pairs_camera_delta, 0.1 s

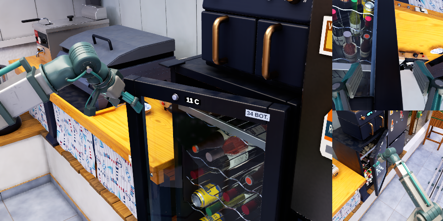R -116 -15 1105, 40 50 77, -81 -20 55, 80. Base. Camera 981, -5 -91 -41

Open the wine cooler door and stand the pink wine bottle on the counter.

position x=-8 y=-9 z=-18 rotation rx=-0.2 ry=+4.5 rz=+2.2 grip=+16 | base forward=+0 left=+0 turn_left=+0.0
